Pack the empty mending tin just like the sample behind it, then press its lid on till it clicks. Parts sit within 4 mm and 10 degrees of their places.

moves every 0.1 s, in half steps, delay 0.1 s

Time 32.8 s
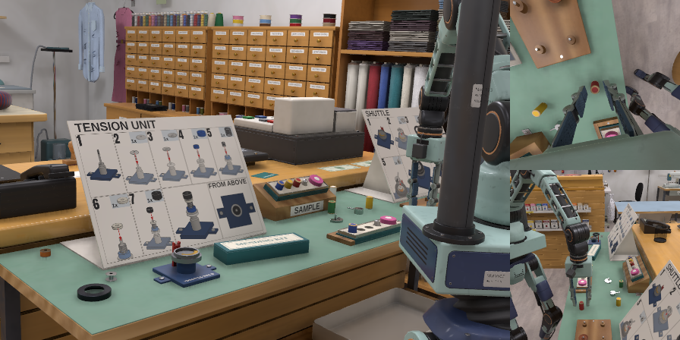C511 R618593631500600500568500426039e609470560

hold
hold
hold
hold
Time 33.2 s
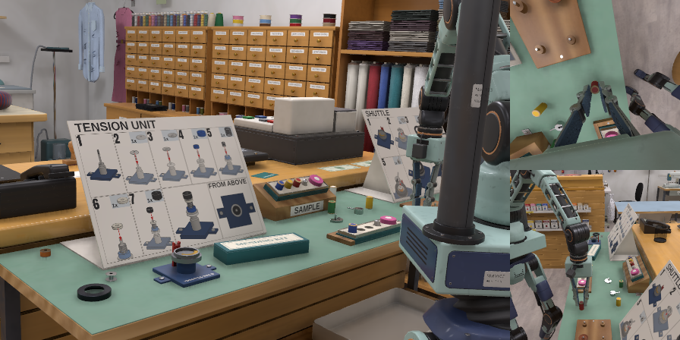C511 R618593631500600500568500427018e609470560

hold
hold
hold
R499478498
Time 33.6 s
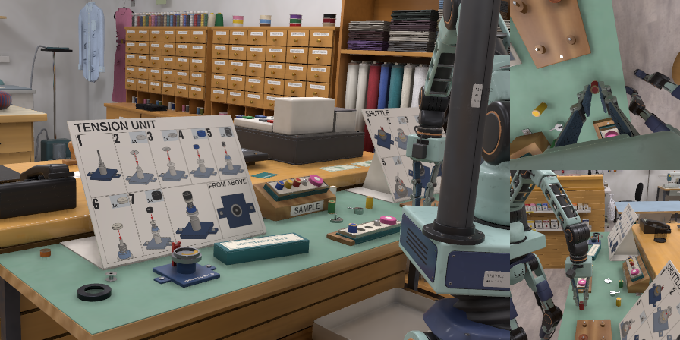C511 R618592631500600500568500427018e609470560

R494458493
R474446474
R449448452
R432462434
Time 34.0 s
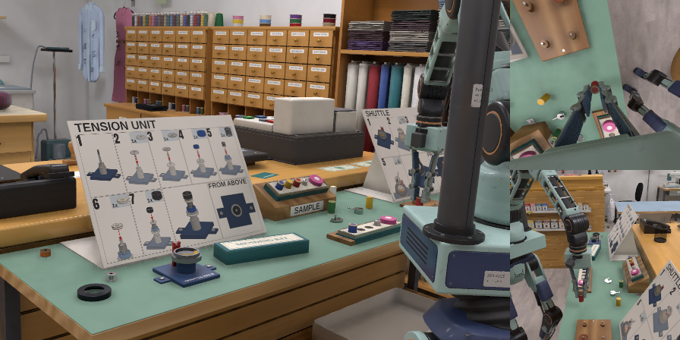C511 R612582626500600501568501426018e606462552

R426482427
R424494425
R426498425
R425500423
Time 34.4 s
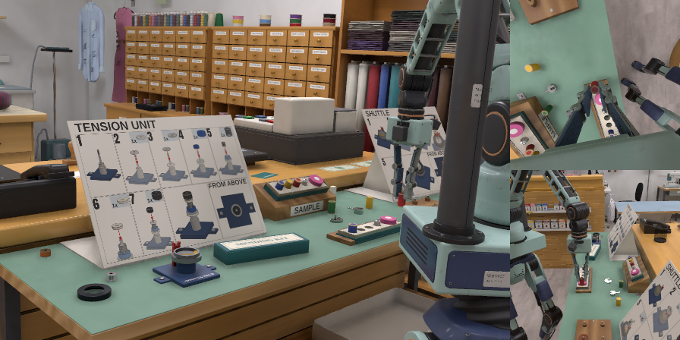C511 R595580609500600501568500426018e599453541

R424502425
R424508425
R429514428
R448522448
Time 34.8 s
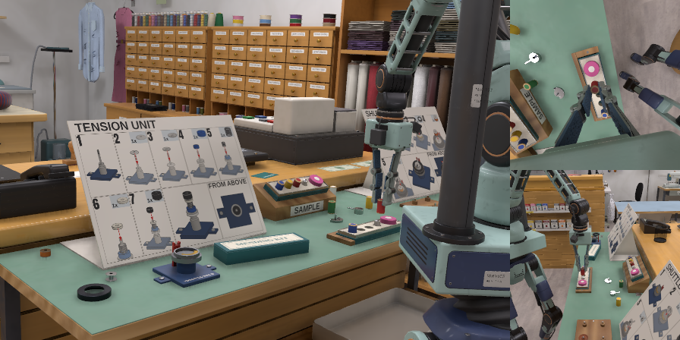C511 R579581593500600501568500426018e594448532

R472526472
R487522491
R497512497
R500504500
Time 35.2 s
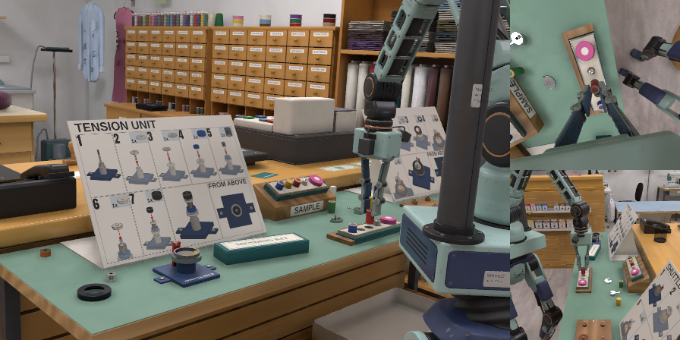C511 R575586589500600500568500426018e591449532

hold
hold
R502502501
R502506501
R502508501
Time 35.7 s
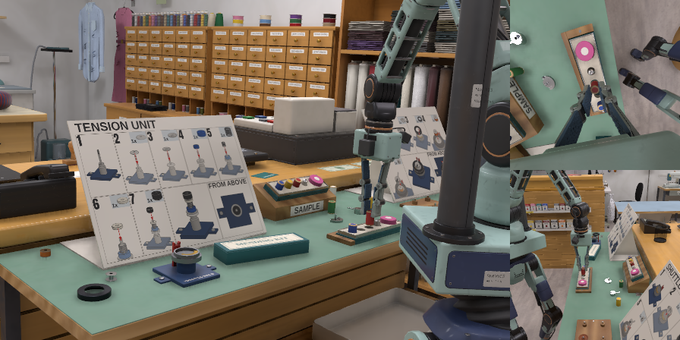C511 R575586590500600500568500426018e591450533

R501510502
R500510500
R500510500
R502510499
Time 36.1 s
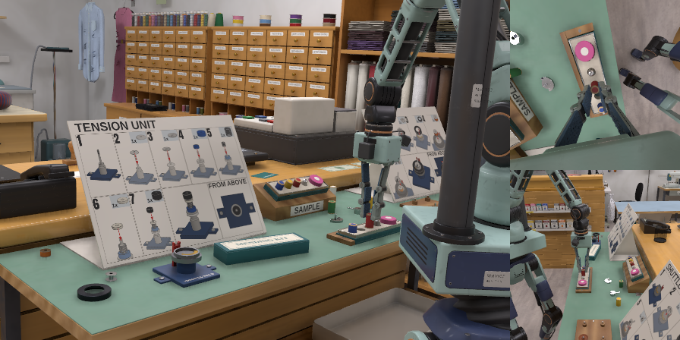C511 R575588590500600500568500426018e591451534

R500510500
R500510500
R500510500
R500510500
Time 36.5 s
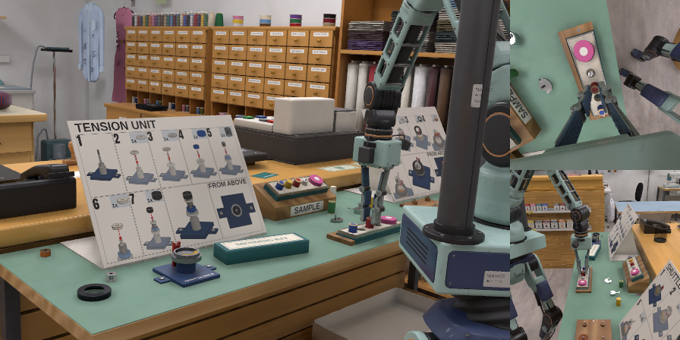C511 R575591590500600500568500426018e590452536

R500510500
R500508500
R500500500
hold
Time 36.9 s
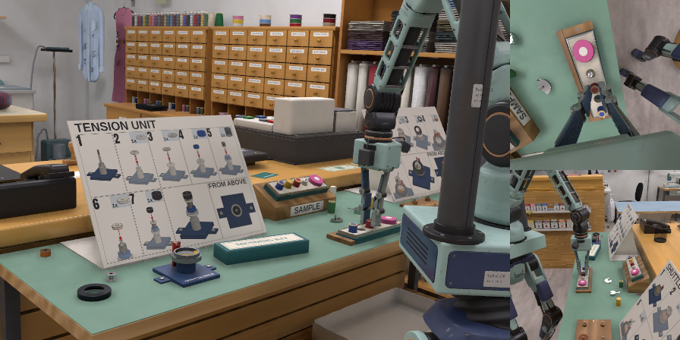C511 R575592590500600500568500426018e590452536

hold
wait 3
R500500500500500500511
hold
hold
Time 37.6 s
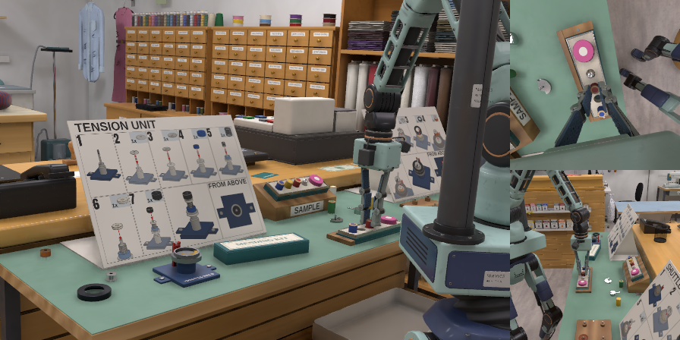C511 R575592590500600500568500426027e590452536

hold
hold
hold
R499482502
R501462510
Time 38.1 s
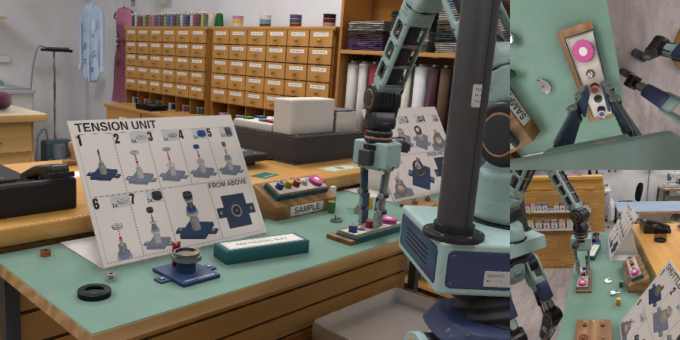C511 R575591590500600500568500426029e590451535

R509456539
R515460569499500498511
R517474586
R517488593500500500500
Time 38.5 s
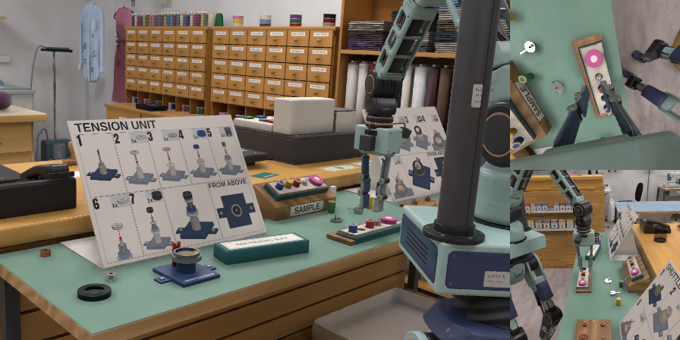C511 R577582600501600500568500427032e592453538

R518496595
R518500597
R518500597
R518500597
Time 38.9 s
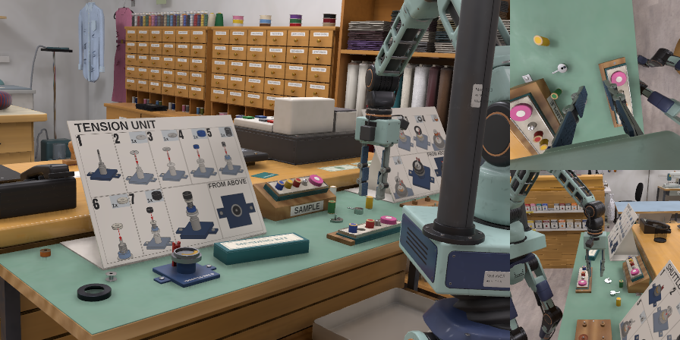C511 R581581622500600499568499427040e593463551

R518500597
R518502597
R518506595
R517510593
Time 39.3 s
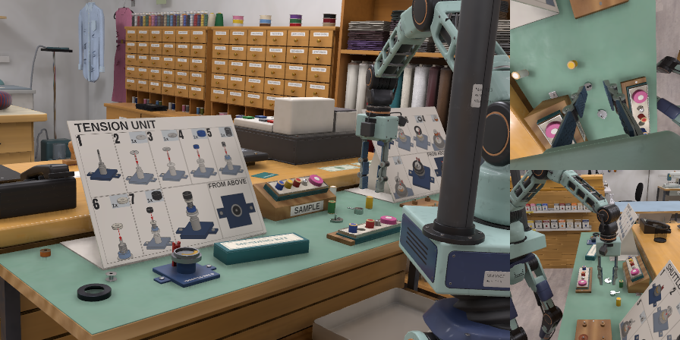C511 R586582643501600499568499427040e595478564

R512516567
R507522540
R503516518
R500510506
